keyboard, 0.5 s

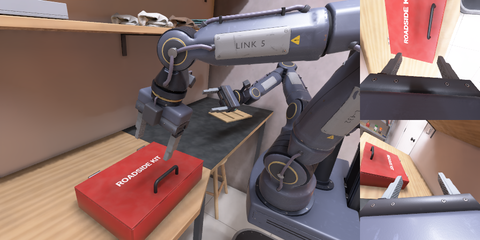R 127 241 806, -90 0 -43, -33 -64 69, 80. L -56 230 416, -26 95 18, 79 31 -53, 80. Base. Camera 471, 1 38 93, 100 -2 0

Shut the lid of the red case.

esc
